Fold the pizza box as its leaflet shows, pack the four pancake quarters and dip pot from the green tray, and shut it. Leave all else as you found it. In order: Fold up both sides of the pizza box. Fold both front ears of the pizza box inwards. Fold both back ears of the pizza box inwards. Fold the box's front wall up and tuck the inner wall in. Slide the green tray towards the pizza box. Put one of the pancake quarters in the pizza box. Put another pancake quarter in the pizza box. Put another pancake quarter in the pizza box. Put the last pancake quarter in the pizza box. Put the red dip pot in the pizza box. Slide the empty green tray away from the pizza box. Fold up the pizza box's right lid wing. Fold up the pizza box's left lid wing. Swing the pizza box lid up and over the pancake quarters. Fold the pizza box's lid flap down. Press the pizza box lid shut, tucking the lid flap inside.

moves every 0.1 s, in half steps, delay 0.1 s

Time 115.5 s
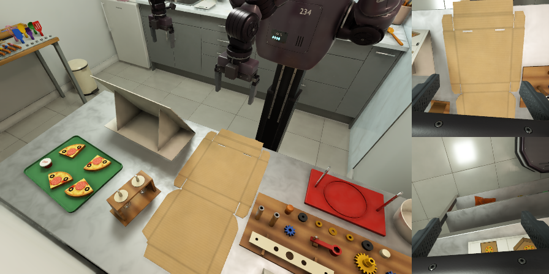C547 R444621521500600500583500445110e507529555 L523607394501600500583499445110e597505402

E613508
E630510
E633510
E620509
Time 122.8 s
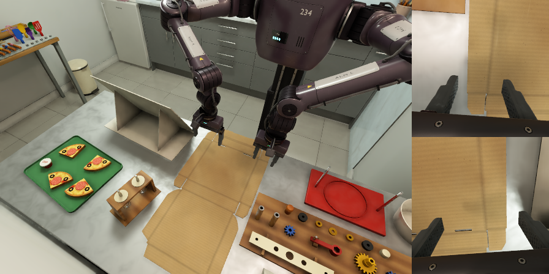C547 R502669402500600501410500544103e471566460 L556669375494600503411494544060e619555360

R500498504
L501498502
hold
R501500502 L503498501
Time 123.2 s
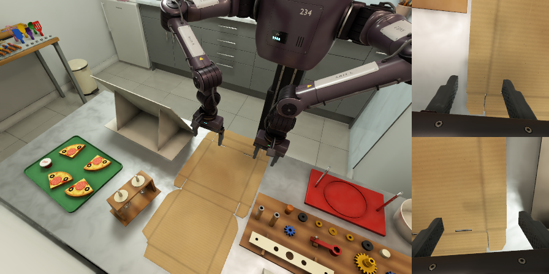C547 R502669402500600500410500544103e471566460 L556669375494600503410494544060e619555360

R499500503
hold
hold
hold
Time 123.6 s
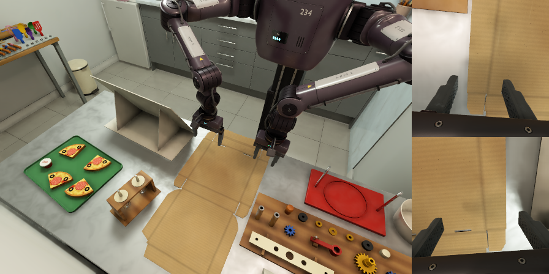C547 R502669402500600500410500544103e470566460 L556669375494600503410494544060e619555360

R503540510 L501542511501500502500e498548496
R504580518 L500582518e491584495
R502584519e506532495 L501586515e491584500
R501562511e512530488 L499566512
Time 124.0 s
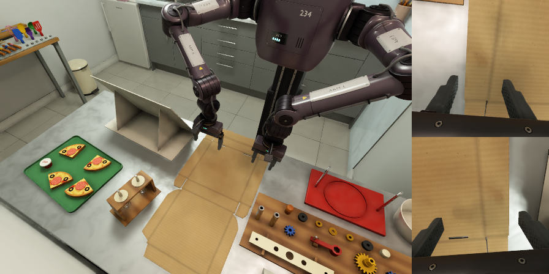C547 R502680404500600500410500544103e471572460 L556680377494600503410493544060e618564359

R502542508 L503546510
R503526505 L503526505
R502510504 L501510502
R501504502500502500500
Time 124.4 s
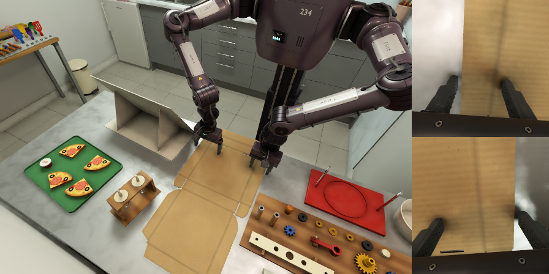C547 R502688405500600500410500544103e472576458 L556688378494600503410493544060e616572360

hold
hold
R502508499 L499506503
R505512497 L494504505
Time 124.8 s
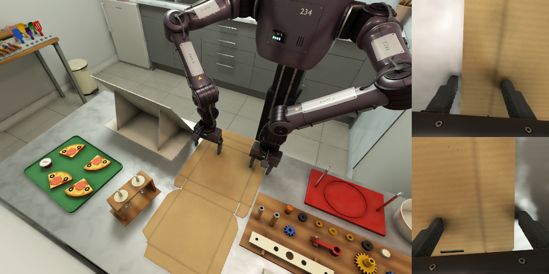C547 R502688405501600500410501544103e472576459 L556688378495600502410494544060e615572360

R513516494500500500500 L477504513503500505500
R521518492499500498500 L461504521
R517518494 L461498521503500505500
L467490518502500504500
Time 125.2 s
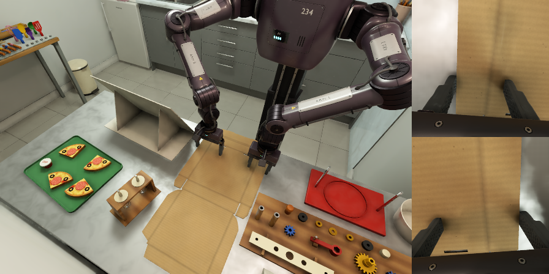C547 R504688404502600499410502544104e472577458 L555688379497600501410497544064e613573361

L465484519501500502500
L465478519501500502500
L463474520503500505505
R513516498 L463472520
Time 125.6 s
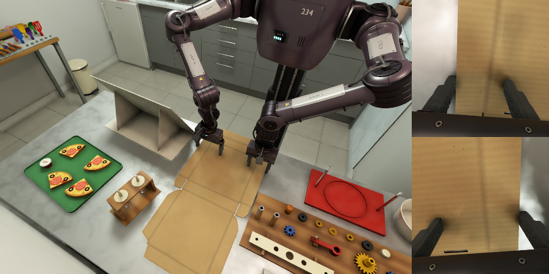C547 R504688404502600499410502544104e473577458 L554686379502600498410503544065e608572362

R505514502501500502500 L477474513
R498510505503500505500 L495482504
R496510506 L510500497505500511500
L519516493503500507500
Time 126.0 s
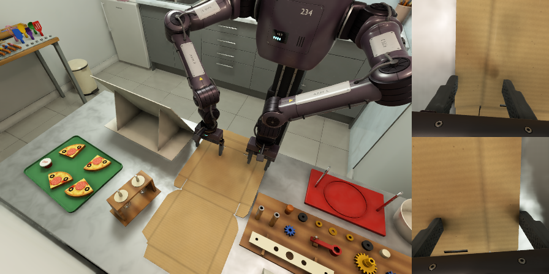C547 R503688404502600499410502544104e473577458 L553683380498600500410498544060e611570361

R495510507 L516524497503500507500
L504522500503500507500
L492512506
L480500510
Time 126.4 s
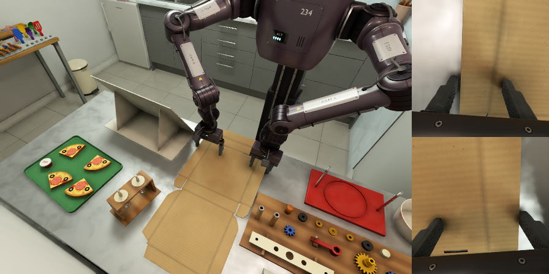C547 R503688404502600499410502544104e472577459 L556688379494600503410493544060e616572360

L480486510
L480476510501500502500
L477470513503500505500
L472468516503500507500
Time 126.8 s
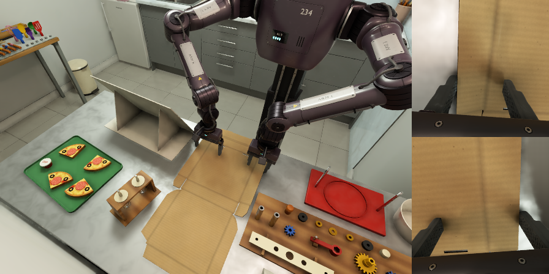C547 R503688404502600499410502544104e472577459 L553685380495600502410494544062e614572360

L468468517506500513500
L465470519509500518500e518488496
L463474520510500520500
L461482521510500522500
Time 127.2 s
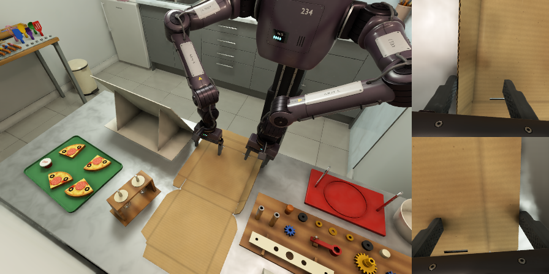C547 R502688404501600499410501544104e472577459 L549679382487599506411486543062e617569360

L463494520510500522500
L468500516510500522500
L471504514510500520500
L477510511509500518500
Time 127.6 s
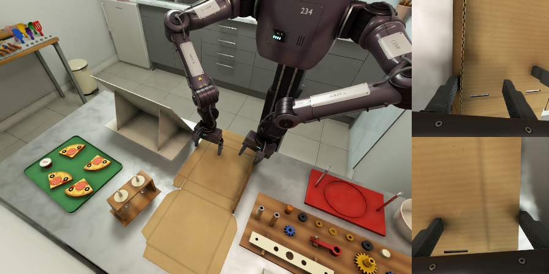C547 R502688404501600499410502544104e472577459 L543678385474596513414471542061e621570359

L480512510508500516500
L488512508506500513500
L497506504503500505500
L504500500498500496500
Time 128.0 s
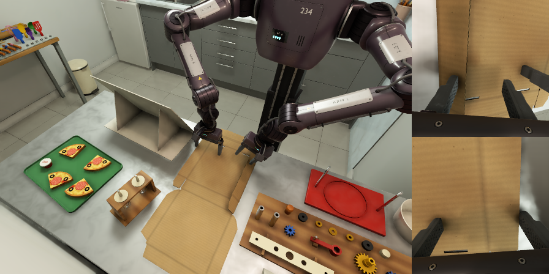C547 R502688404501600499410502544104e472577459 L540679386465592517417461540060e625574359

L515494495494500487500
L524492491489500477500
L528512489480500459500
L522532491476500450500
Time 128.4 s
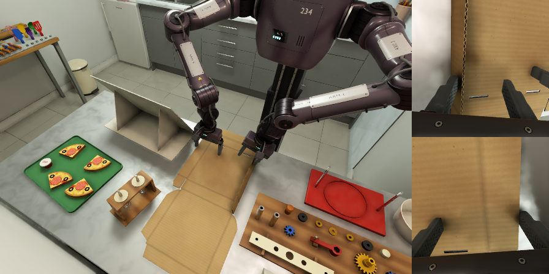C547 R502688404501600499410502544104e472577459 L544679384479597510413476542060e621571359

R503508505 L511542495483500464500e403510529
R501504506 L503542501
R501498506 L503532501
R497490508502500504460 L503520501
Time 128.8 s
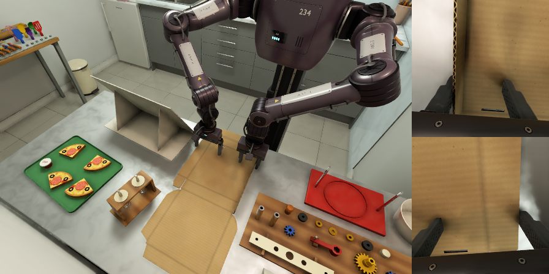C547 R502688404502600499410502544104e472577459 L545687384500600500410500544060e603573364

R480488514498500496460
R463490520496500491460 L502508504
R472500516497500493500 L502510504
R492508506 L502512504
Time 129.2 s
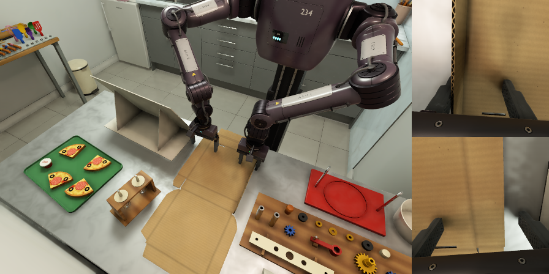C547 R497687407505600498410505544102e469575464 L545688383499600500410499544060e603574364

R502508499500500500465
hold
hold
hold
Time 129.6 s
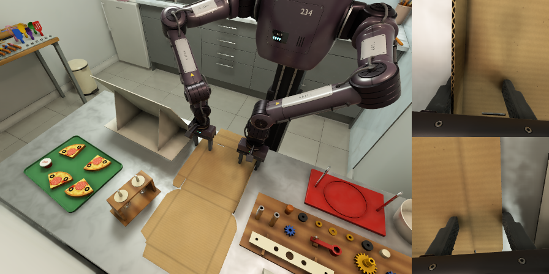C547 R497688407505600497410506544060e469576465 L545688384498600501410498544060e603574364

hold
hold
R500502500 L499512503
R501504497 L495512503
R517504490498500496500 L487514506500500500500
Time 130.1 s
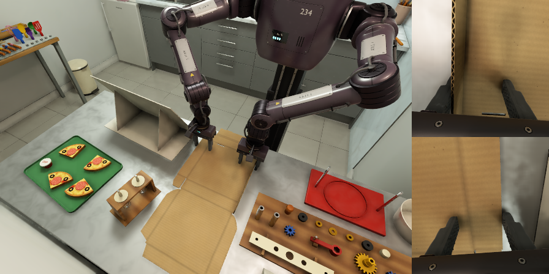C547 R497688407505600497410506544060e469576465 L545688384498600501410498544060e603574364

R533502482 L480516510501500502500
R535498481499500498500 L480516510
R534490484499498498500
R532484484500498500500
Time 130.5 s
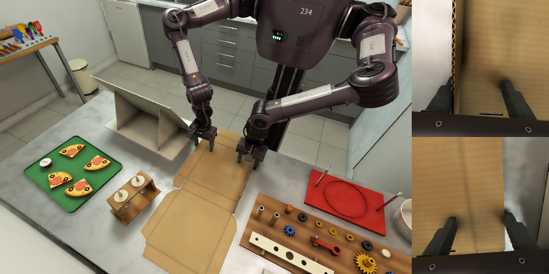C547 R498688407503600499411503545065e470577462 L544688384498600501410498544060e603575364

R534480484500498500500
R536478483497498495505
R534476484 L486516509
R520480490 L494514505500500500500
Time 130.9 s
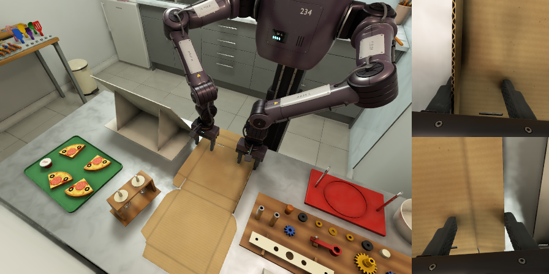C547 R498685407497600501411497545065e471575460 L544688384498600501410498544060e602575364

R502488499 L499512503499500498500
R489504505 L503512501498500496500
R480516510497500495500
R486524509497502493500
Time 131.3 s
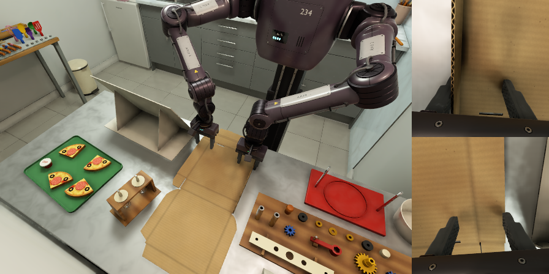C547 R498683406501600499410501544060e470574463 L544688384498600501410498544060e602575364

R496522502497500493500
R511512495e505504491
R520500490e507496483
R520488490
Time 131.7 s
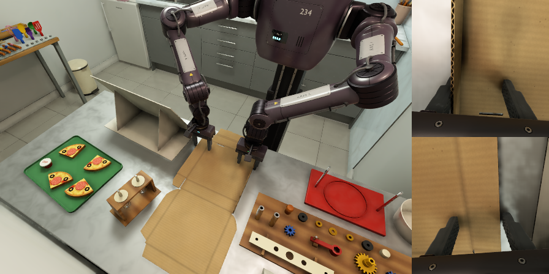C547 R497688407506600498410506544060e469576465 L544688384498600501410498544060e603575364

R522476490 L504512500
R528470489497500495500
R533470486497500493500
R536472483494500487500
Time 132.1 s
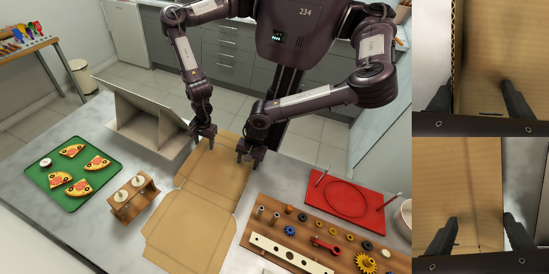C547 R499684406505600498411505545062e469574464 L544688384498600501410498544060e603575364

R540472481491498482500
R541478480488498479500
R540486481488500479500
R536494483490500478500
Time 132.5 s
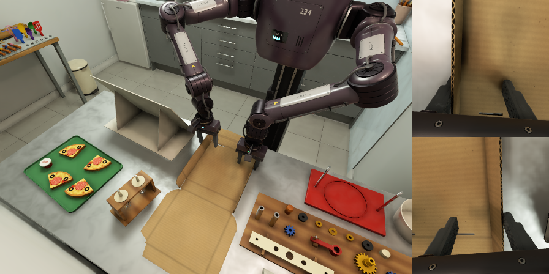C547 R504678404514599493411515544061e468573467 L544688384498600501410498544060e602575364

R534500484490500478500 L503512501
R531506485490500480500
R525512488491500482500
R520514490493500486500 L503506501
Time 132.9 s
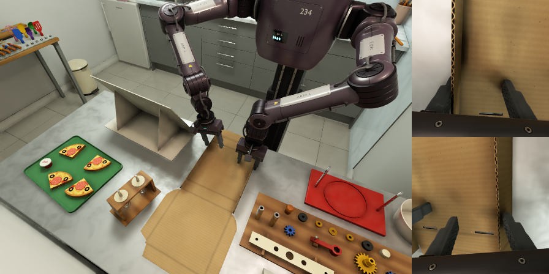C547 R510678401527595487415530542060e467575470 L544688384498600501410498544060e602575364

R519514498494500487500 L505502502
R531508514497506493500 L522502509499506498500
R550504531499514498500 L540502519499514498500
R565504542500516500500 L551502522499518498500
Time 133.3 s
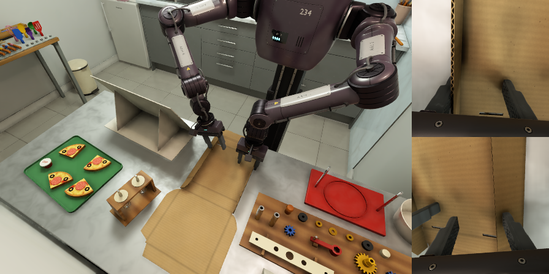C547 R514679400534592482418538543060e466577473 L545688384499600501411498545061e603574364

R560504542501516502500 L548502521499516498500
R529496533506510508500 L532500511499510498500
R495490527515504517500 L519494502
R466496527522500532500e512476447 L521474488e515476495
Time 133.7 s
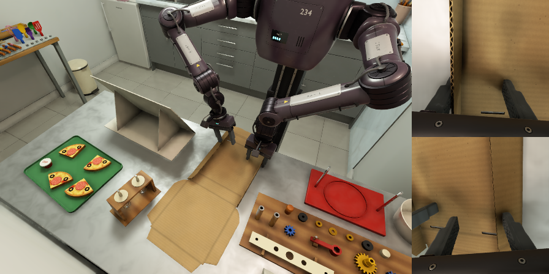C547 R523679408528594481421534552060e466579476 L554688388499600501416499555060e608573362

R456504532527500538500e521474432 L527456483
R468502522517500527500e519486451 L522468490
R489500510506500513500e508498480 L510490497
R498500505502500504500 L503498501
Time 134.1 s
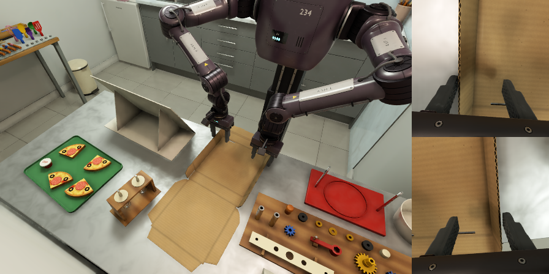C547 R516679413507600496417508555060e468575466 L558682385499600501416499555060e613568360

hold
hold
R502482519500498500500 L516472515503498505500
R508466540501496502500 L535446532504496509500
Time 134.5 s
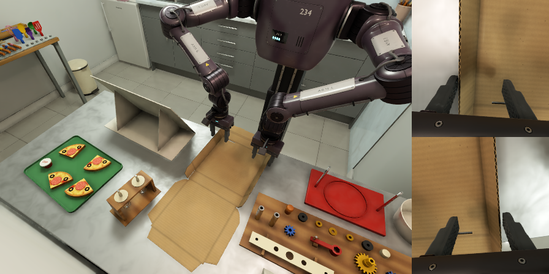C547 R515679414505600497417506555060e469575465 L558682385500600501416499555060e613567360

R526472559502496504500 L547458553
R540490570503498505500 L549484570499498498500
R544500574505500506500 L547498575497498495500e481506502
R542502569505500506500 L542500569497500493500
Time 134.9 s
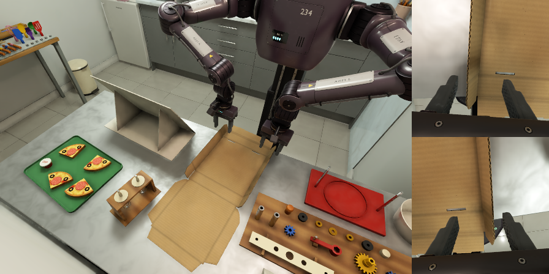C547 R520674425503600498416504553060e467573469 L567674395496600502415496553060e621564359

R525502543 L526500541
R510500515501500502500 L510500515
hold
hold
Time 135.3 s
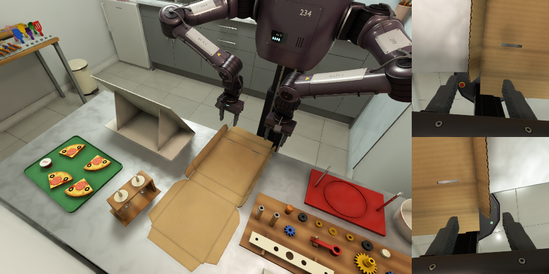C547 R526674435500600500416500554060e468575468 L573674405499600500415499553060e617566359

hold
hold
hold
L500500504
hold
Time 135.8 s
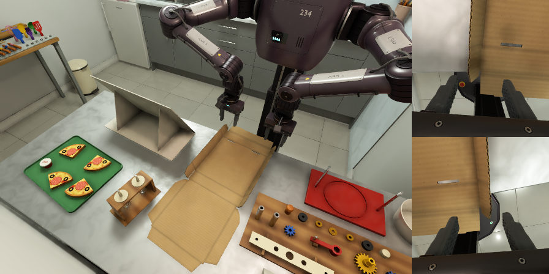C547 R526674434500600500416500554060e468575468 L573674405499600500415499553060e617566359

L501500502
hold
hold
R501522502500500500481e505504493 L502522499499500498481
R500544500500498500460e507516492 L503544496499500498460
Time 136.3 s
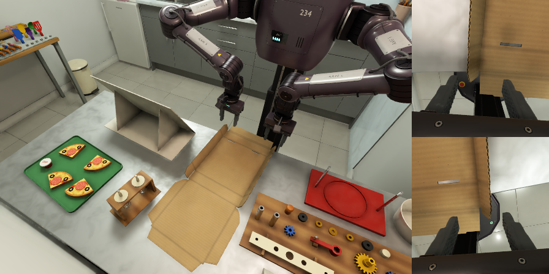C547 R526675434500600500416500554060e468575468 L573675405499600500415499553060e617566359

R500546500 L502546499
R503534501500500500460 L502534499498500501460
R504518503 L503516501
R501504502498500501460 L504504503500500500460
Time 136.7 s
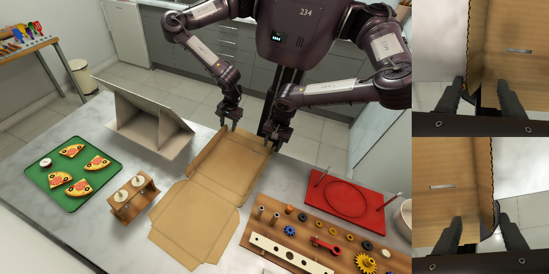C547 R526684434500600501415500553043e469579466 L573684404500600500415500553039e615571360

R501498502498500501464 L502500504500500500468
hold
hold
L500498500
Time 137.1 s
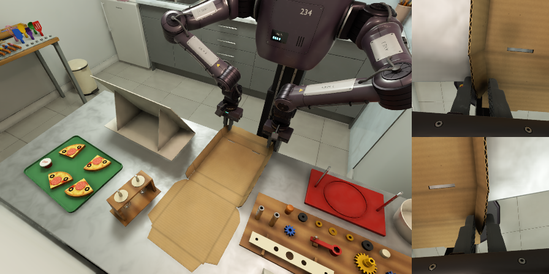C547 R526684434499600500415500553007e469580466 L573684405500600500415501553014e615572360

hold
R503500501500502500500 L501498502500498500500
R508500498500516500500 L497500504500484500500
R511500495500532500500 L490500507500468500500
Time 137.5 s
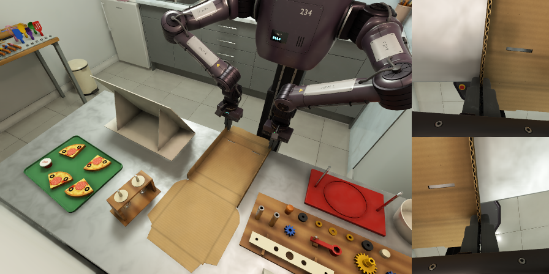C547 R526684434500600500417500555002e469580467 L573684405500600500414500551002e615572360

R514500489500550500500 L484498508500450500500
R518500482500566500500 L477498507500434500500
R517500476500580500500 L471500505500420500500
R513500472500588500500e514518482 L470500501500412500500e488524508
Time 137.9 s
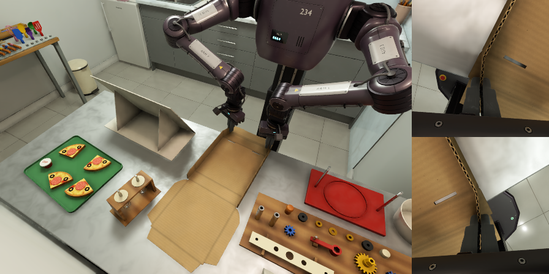C547 R529684431500600500447500585002e471583464 L568684406500600500401500511002e614576361

R508500470500592500500 L471500494500408500500e490520507
R502500468500592500500 L472500487498408501500
R496500469501592502500 L475500481497408499500
R491500471501592502500 L478500477499408498500
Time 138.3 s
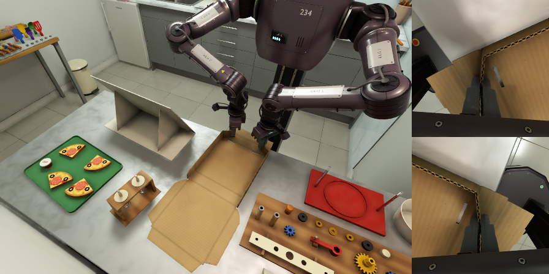C547 R531684423501600500513500599002e474588462 L561684404500600500416500445002e612581362

R483500473501592502500 L484500472499408498500
R477500475501592502500e501492493 L488500470497408499500e510512502
R473500482501588502500e499484494 L493500468497412499500e511510499
R471500485501584502500e497498504 L500500467499416498500e513510500
